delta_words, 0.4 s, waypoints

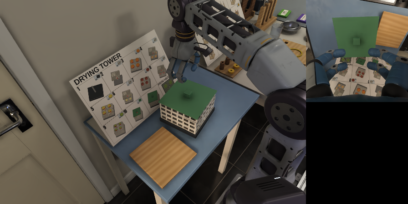R 62 513 600, -1 100 0, -58 0 -81, 48, tips 18 -32 131, 18 32 130, -18 32 131, -18 -31 130. Camera 1538, -7 73 68, 100 9 0

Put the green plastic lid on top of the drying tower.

R up 24 tipaway 0t500500501i500500500m500500500r500500500
